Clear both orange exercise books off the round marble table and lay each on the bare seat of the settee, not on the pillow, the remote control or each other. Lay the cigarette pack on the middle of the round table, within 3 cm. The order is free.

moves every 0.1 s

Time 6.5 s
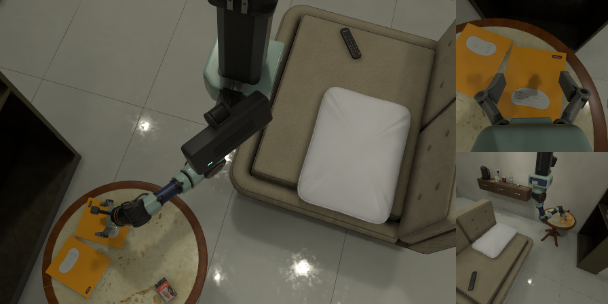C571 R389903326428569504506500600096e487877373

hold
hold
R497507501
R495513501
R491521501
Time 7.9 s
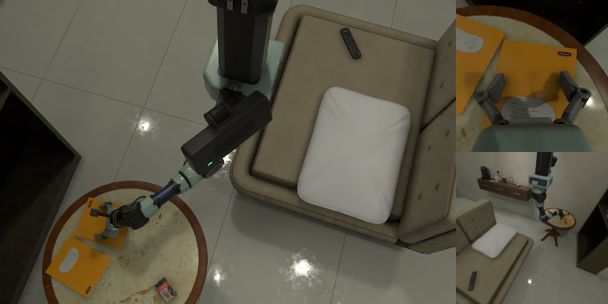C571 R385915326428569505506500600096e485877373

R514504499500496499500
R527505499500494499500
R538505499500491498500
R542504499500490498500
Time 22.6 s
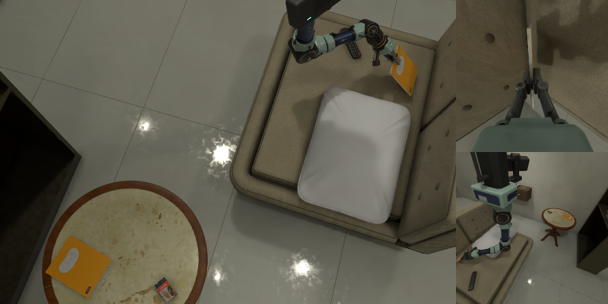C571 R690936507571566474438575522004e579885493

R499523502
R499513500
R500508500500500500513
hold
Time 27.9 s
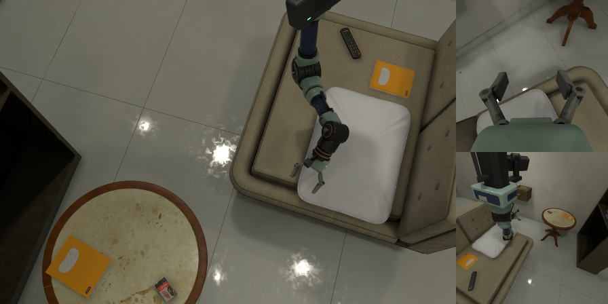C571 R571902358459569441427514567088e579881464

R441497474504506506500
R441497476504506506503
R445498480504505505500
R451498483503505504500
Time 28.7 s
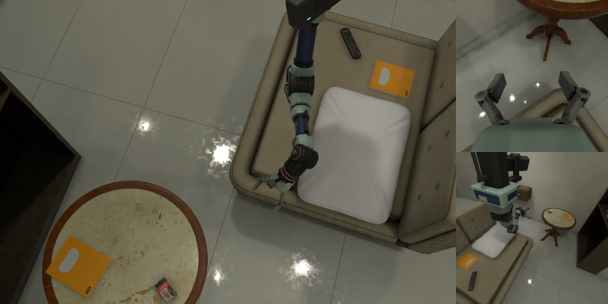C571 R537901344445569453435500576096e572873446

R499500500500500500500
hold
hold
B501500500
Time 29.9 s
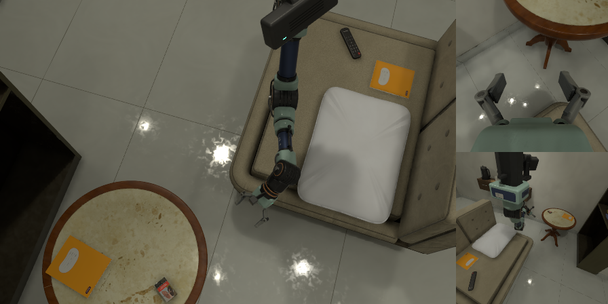C571 R519901328445569453435500576095e553873430

B555467501
B557465501
B559464501
B561463501
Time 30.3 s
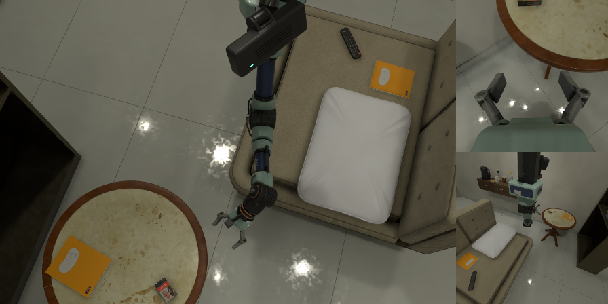C571 R498901308445569453435500576096e532873411

B559463500
B558464500
B557465501
B554467501
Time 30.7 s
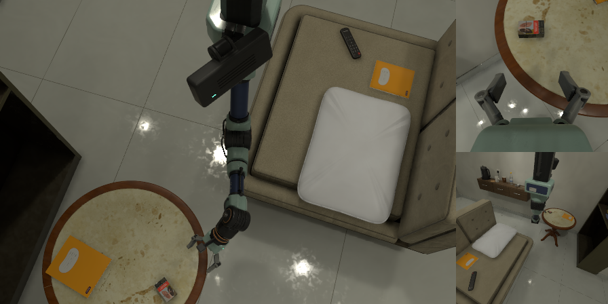C571 R476901289445569453435500576096e511873391

B550470501
B543474501
B537478501
B530481500
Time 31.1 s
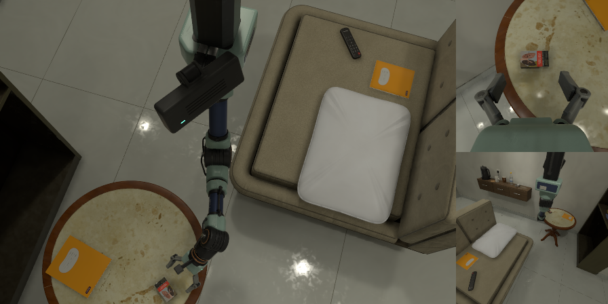C571 R460901273445569453435500576096e494873376

B524485500
B516490500
B508495500
hold
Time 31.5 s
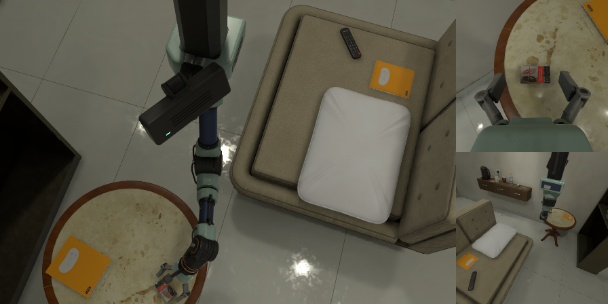C571 R454901267445569453435500576096e488873370

hold
hold
hold
R497505499
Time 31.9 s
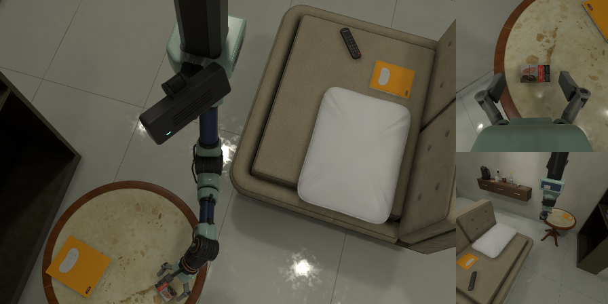C571 R454901268445569453435500576095e488873371

R494512498500501500500
R490521496500502500500
R489525495500502500500
R492523496
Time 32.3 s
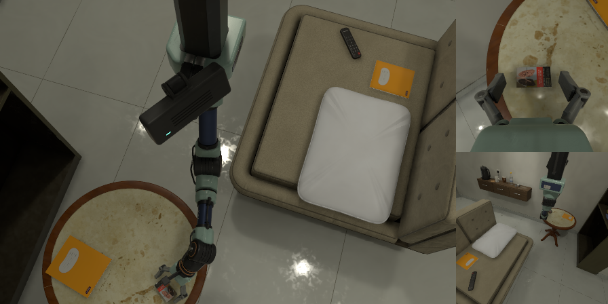C571 R450909266444569454437500577096e487872369

R495517498
R498511499
R499507499
hold
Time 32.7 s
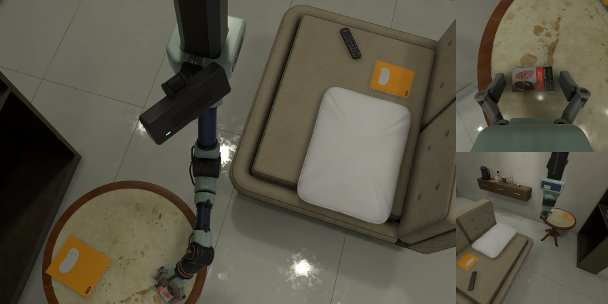C571 R449914265444569454437500577096e486872368

R500501500
hold
hold
R500500500500500500476
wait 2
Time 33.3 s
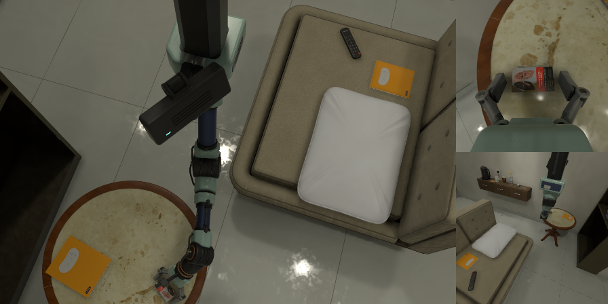C571 R449915265444569454437500577091e486872368

hold
hold
hold
hold
R500500500500500500495
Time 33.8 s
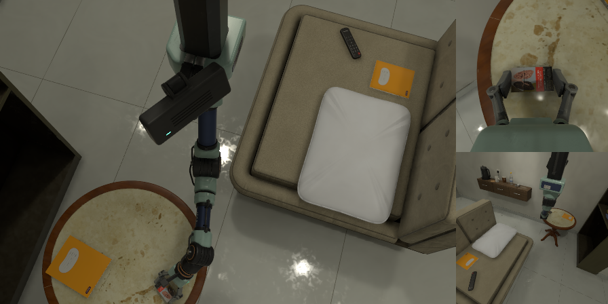C571 R449914265444569454437500577075e486872368

hold
hold
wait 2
R500496500
R499490501
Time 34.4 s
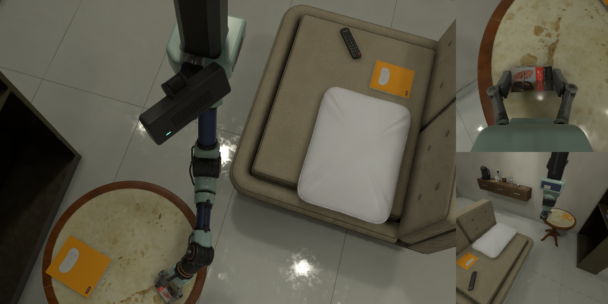C571 R449913265444569454437500577074e486872368

R494484505500503500500
R487482509500506500500
R481484512500508500500
R479488513500509500500
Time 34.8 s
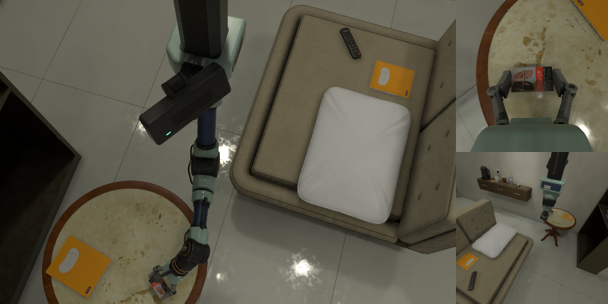C571 R443906269441569459443501582074e485872369

R483493510500507501500
R490496506500505501500
R496498503
hold
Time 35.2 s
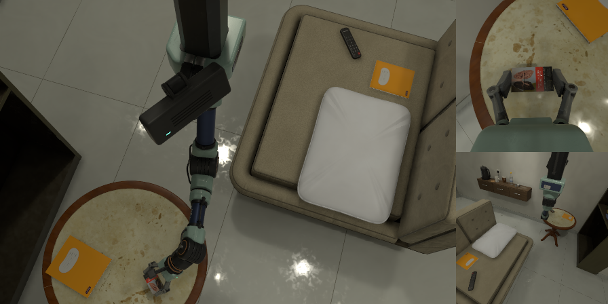C571 R439905272438569463449500586074e484872369

hold
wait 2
R493501505500503500500
R484501511500507500500
R471502519500512500500
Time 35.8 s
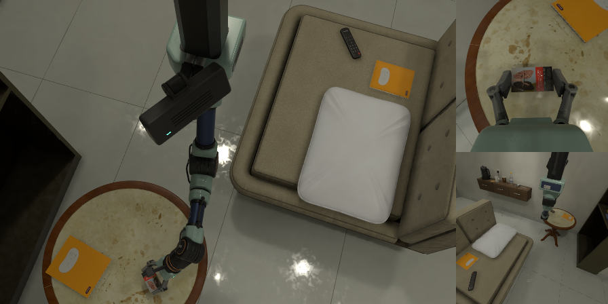C571 R436905274436569465453500588074e483872370

R463502525501516500500
R459503528501518500500
R458504528500519500500
R461508526500518500500
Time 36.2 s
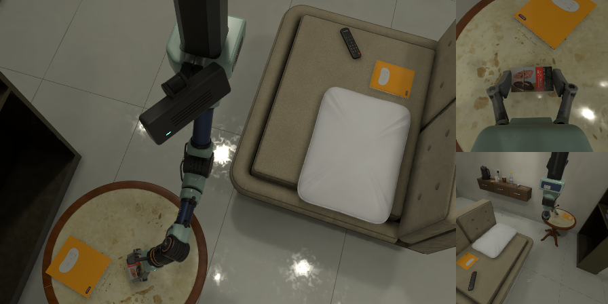C571 R422906284431569480472500596074e478872370

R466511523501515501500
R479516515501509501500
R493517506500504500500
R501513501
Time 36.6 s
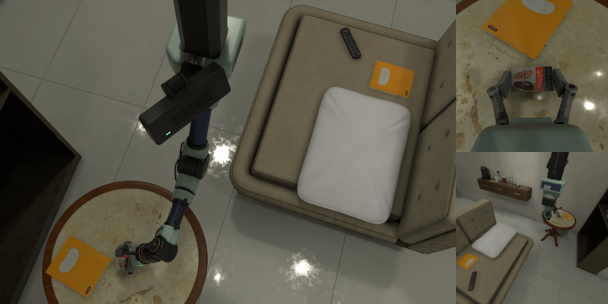C571 R410913292428569493490499600074e475871369

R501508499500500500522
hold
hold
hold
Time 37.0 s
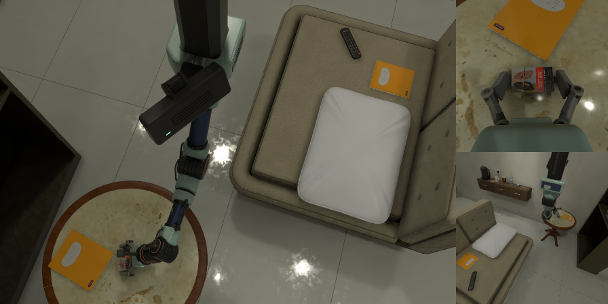C571 R410915292428569493491499600091e475871368

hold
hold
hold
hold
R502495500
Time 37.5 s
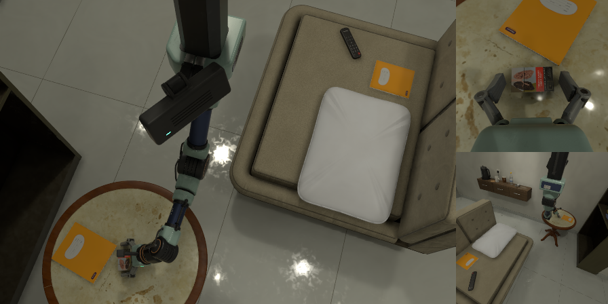C571 R410915292428569493490499600096e475871368

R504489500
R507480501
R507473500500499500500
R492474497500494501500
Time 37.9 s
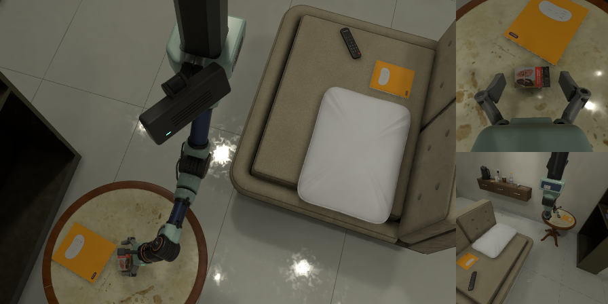C571 R413907292428569493490500599096e476871369

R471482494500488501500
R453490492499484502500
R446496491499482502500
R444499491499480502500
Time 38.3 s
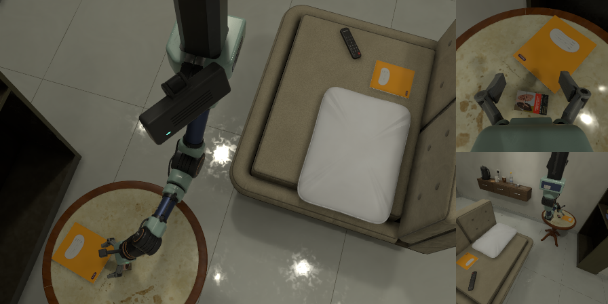C571 R396902289430568478469499595096e469871371

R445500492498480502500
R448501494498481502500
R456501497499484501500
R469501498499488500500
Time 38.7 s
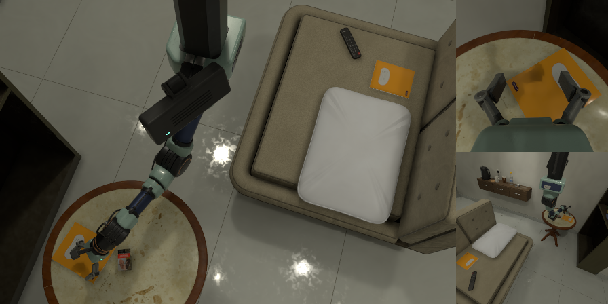C571 R375902286437566460446499584096e457866371

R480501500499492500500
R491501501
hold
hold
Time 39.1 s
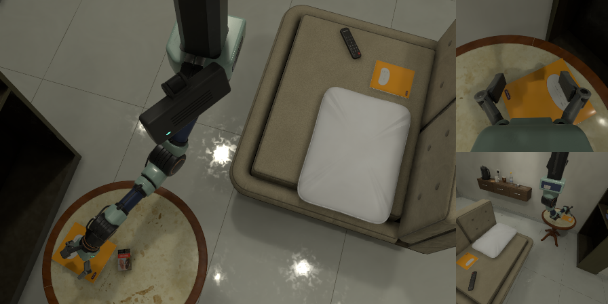C571 R369903286440566455440500580096e453865371

hold
hold
R501503504
R502507509
R502513517501501499500
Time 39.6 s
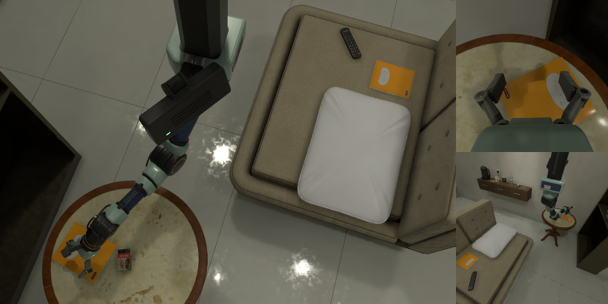C571 R369904288440566455440500580096e454866373

R503518521501502499500
R502520518
R502521513
R501517506
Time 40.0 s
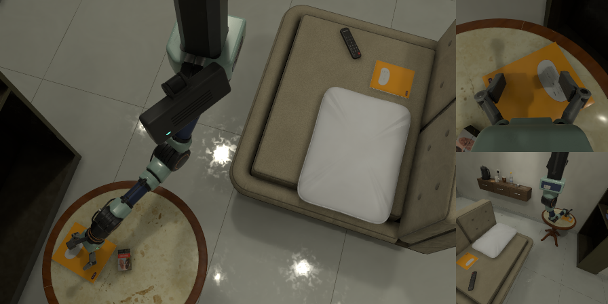C571 R370912295440567456441500581096e456870378

R500512502
R500507499
R500504499
R500503500
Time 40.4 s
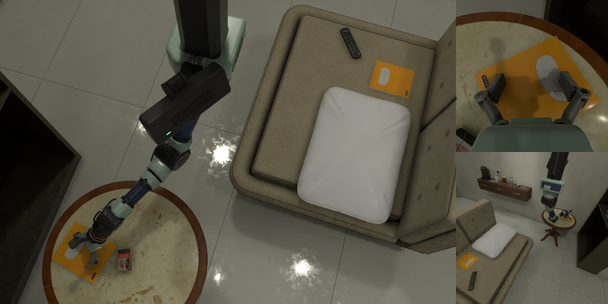C571 R370915296440567456441500581096e456870378

hold
hold
R503504506501501499500
R507504514
R512505527501501499500
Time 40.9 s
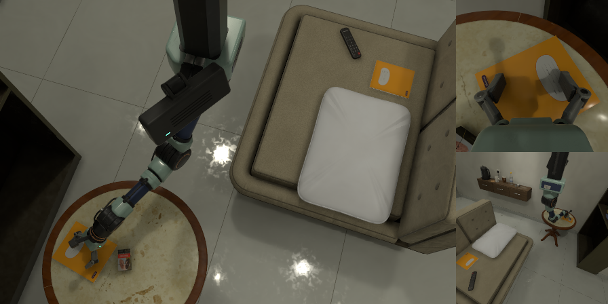C571 R371915297440567457442500581096e458872380

R516505537501502498500
R519505541
R520505540502502498500
R523504539502503498500
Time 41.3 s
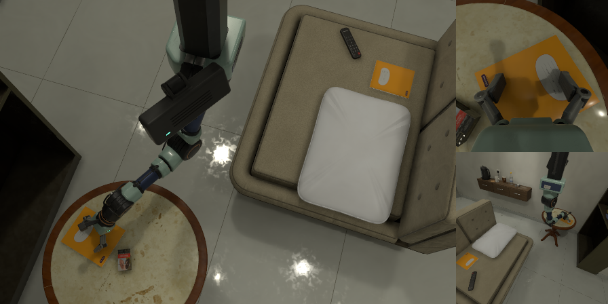C571 R378915313440568459444500583096e467879392

R524504538501503498500
R526504537501503498500
R528504535502503498500
R531504531502503498500
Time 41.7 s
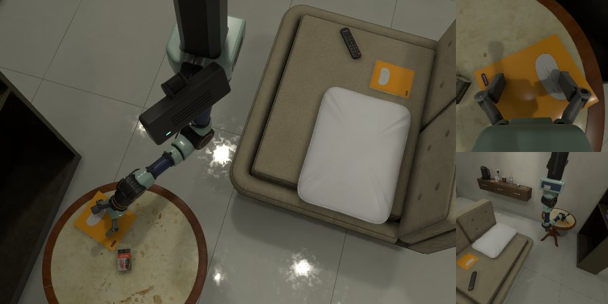C571 R389915327439570462447500585096e478883403

R534504529501503498500
R535504525501504498500
R538504523502504498500
R540504518502503498500
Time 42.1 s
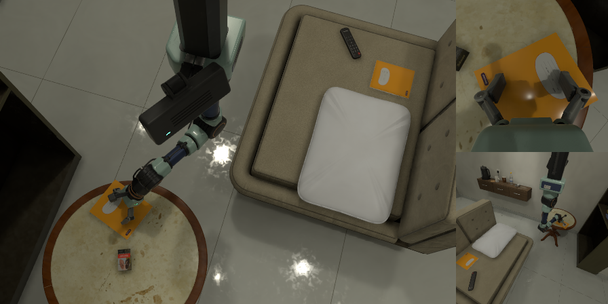C571 R403915338438571465451500587096e489885415

R541504515501503497500
R542504510501503498500
R544504507501503498500
R544504503501502498500
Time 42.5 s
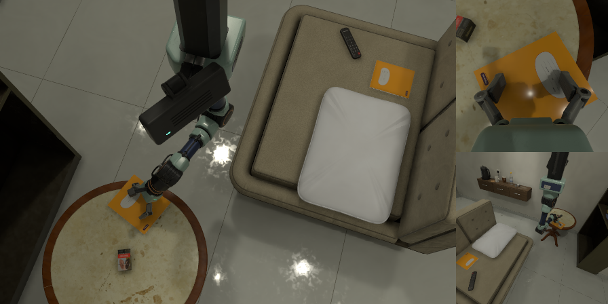C571 R420915342438572469455500589096e495884425

R544504500501502498500
R544503497501502498500
R544503494501503498500
R544503491
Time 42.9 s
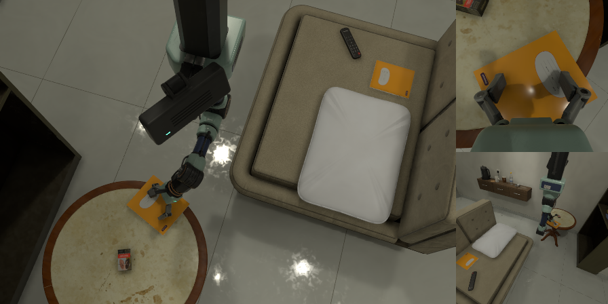C571 R438915341438573472458500591096e493883431

R541503489501502498500
R538503489501502498500
R534503490
R526503493500501498500
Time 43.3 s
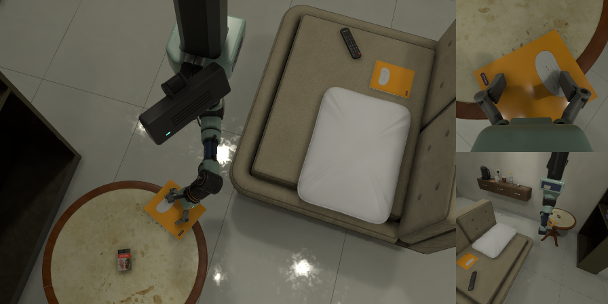C571 R454915336437573474461500592096e489884428

R517503496
R509503498
R504503499
hold
hold
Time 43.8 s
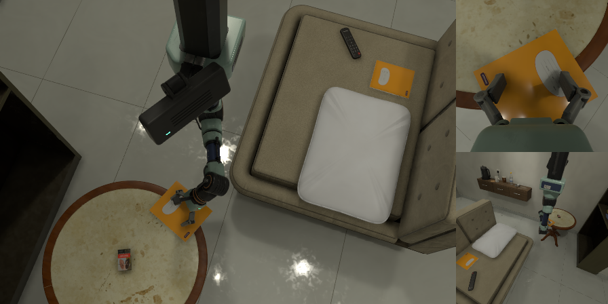C571 R458916335438574474461500592096e488884426

R501498500499501500497
R502492501497501500490
R504484504491503500500
R507480510484506501482
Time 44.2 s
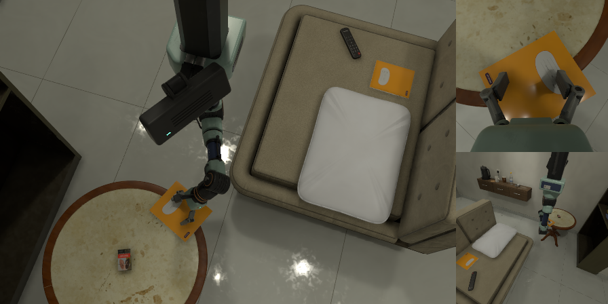C571 R459912336437572471463505593086e488884428

R512484516478508501500
R515490519475508501481
R516493521473508500500
R516494521472508500485
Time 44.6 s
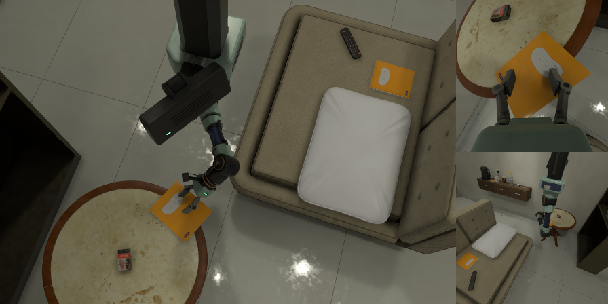C571 R465907343432559456474537589062e480880441

R516496520472508499500
R516499518473507498490
R515503516473505496500
R514507516472503495496
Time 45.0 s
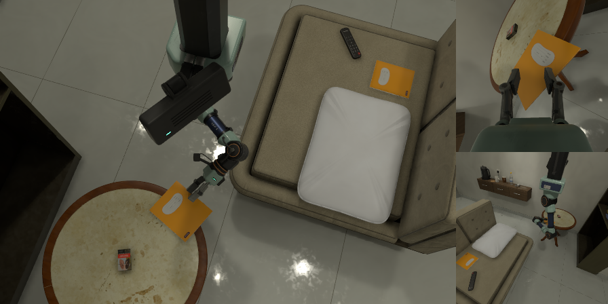C571 R472906351429540442484570569047e465876444

R512510515472502494500
R512512513473501494500
R511514511473500493500
R508516508474499492500
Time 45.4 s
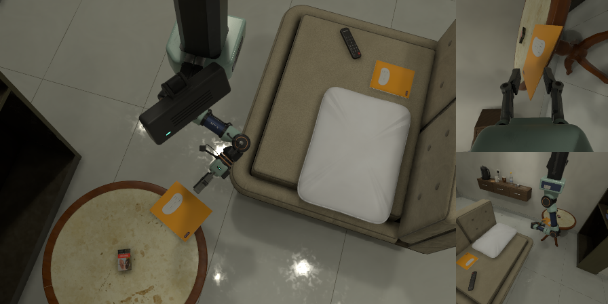C571 R477911357431520431492593536044e455875435

R503517504476498492500
R500515499480498493497
R499511498486498494497
R499508498492498496500
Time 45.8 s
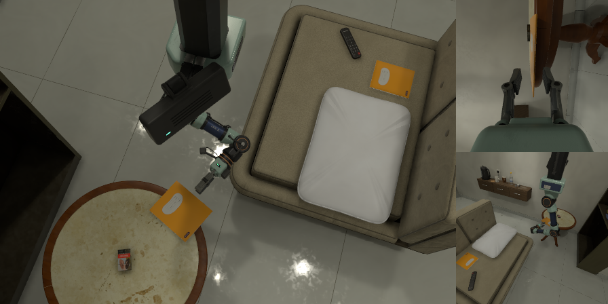C571 R478916358434506425500600508041e455877431

R499504499497499498500
hold
hold
R498500498
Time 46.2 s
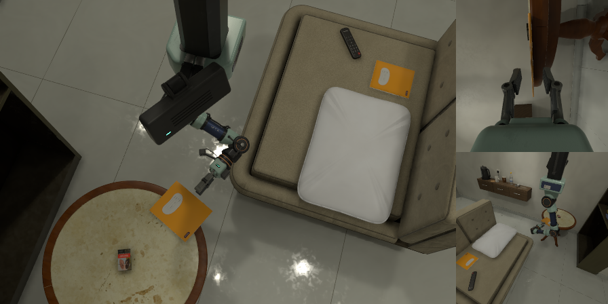C571 R477918357435504424503600503041e456877431

R494500494500500500490
R490500489
R487500486500500500484
R486500485
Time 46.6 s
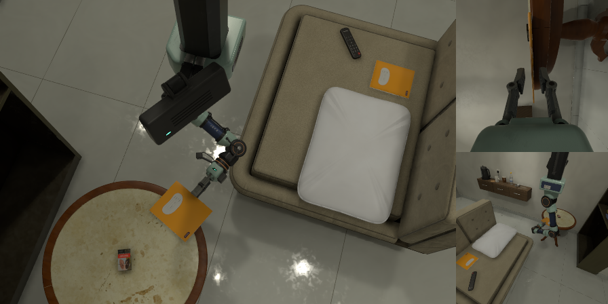C571 R473918353435504424503600503024e459876438

R488500487
R492501490
R496501494
R498500497
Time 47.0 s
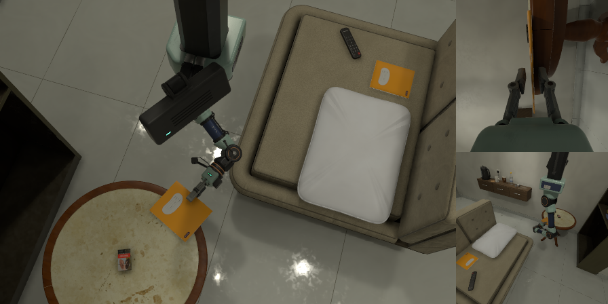C571 R470918349435504424503600503024e465877443

R499500499500500500497
hold
hold
hold
hold
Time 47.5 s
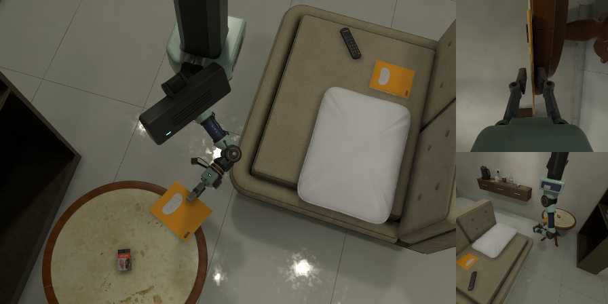C571 R469918348435504424503600503021e465877443

R500500500500500500479
hold
hold
hold
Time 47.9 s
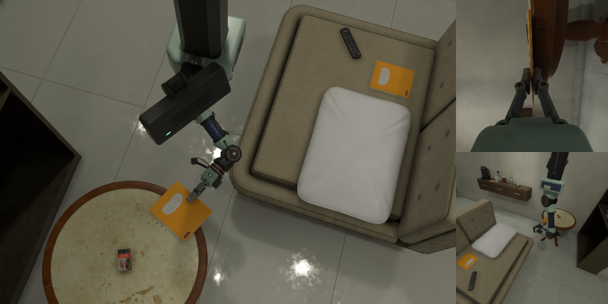C571 R469918348435504424502600503005e465877443

hold
hold
hold
hold
R500494500501500499500
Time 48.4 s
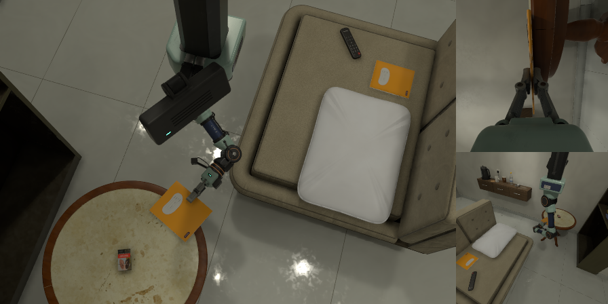C571 R469918348435503424502600502005e465877443

R502488500502499499500
R508479498503496498500
R516474495504492497500
R531476492506486495500
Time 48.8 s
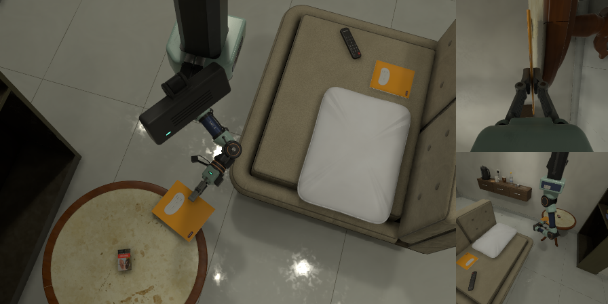C571 R473910348439510421505600508005e461874446

R544482490507480495500
R552486491508476496500
R554487494508476496500
R555488500508476497500
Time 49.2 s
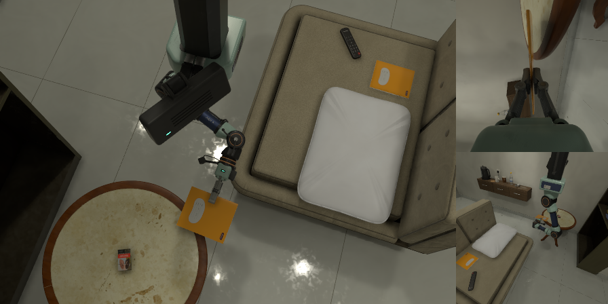C571 R493903344467524408508597522005e452872441

R556489504509476498500
R558490509509475499500
R557491514509475499500
R558492519509475500500
